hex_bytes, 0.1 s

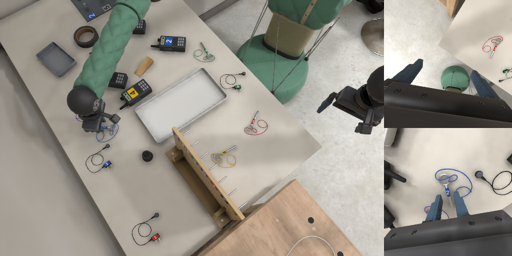R -342 887 331, -8 100 1, -7 0 -100, 27. L 443 713 285, 0 100 0, -85 0 53, 110. Camera 916, 0 94 34, 100 0 0

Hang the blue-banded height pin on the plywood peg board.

80380081F800800800C11800800800800800800000
